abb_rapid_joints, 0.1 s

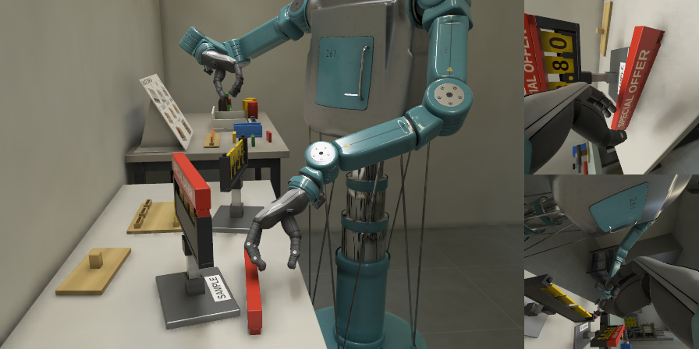R joints 36 60 -34 112 120 -68 -100, 383 -173 1099, 33 49 -81, -54 80 26, 18, tips 15 31 124, 21 63 125, 4 64 126. L joints 35 29 -54 68 -7 -39 14, 586 304 834, 35 55 -76, -85 53 0, 39, tips 15 -20 124, 21 -74 125, 4 -74 125. Torso joints 420. Base. Camera 1070 928 1216, -57 -78 -26, -81 59 -1
T_ROB_R: MoveAbsJ [35.8,60.0,-34.3,112.2,119.8,-68.2,-99.7], vmax, fine, tool0;
T_ROB_R: g_MoveTo 17.8;
T_ROB_R: Set_thumb [14.8,30.7,124.3];
T_ROB_R: Set_index [20.7,63.4,125.3];
T_ROB_R: Set_middle [3.9,63.6,125.6];
T_ROB_L: MoveAbsJ [34.9,29.4,-53.6,68.2,-6.6,-39.1,14.4], vmax, fine, tool0;
T_ROB_L: g_MoveTo 39.1;
T_ROB_L: Set_thumb [15.2,-20.0,124.3];
T_ROB_L: Set_index [20.8,-74.0,125.2];
T_ROB_L: Set_middle [3.7,-74.3,125.5];
Set_torso [420.0];
Set_base [0.0,0.0,0.0];

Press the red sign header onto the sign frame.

T_ROB_R: MoveAbsJ [36.2,59.6,-34.6,112.1,119.4,-68.2,-99.2], vmax, fine, tool0;
T_ROB_R: g_MoveTo 18.0;
T_ROB_R: Set_thumb [14.8,30.8,124.3];
T_ROB_R: Set_middle [4.0,63.4,125.6];
T_ROB_L: MoveAbsJ [35.0,29.4,-53.6,67.8,-6.5,-38.7,14.4], vmax, fine, tool0;
T_ROB_L: g_MoveTo 38.9;
T_ROB_L: Set_thumb [15.3,-19.8,124.3];
Set_base [-0.7,-1.9,0.0];
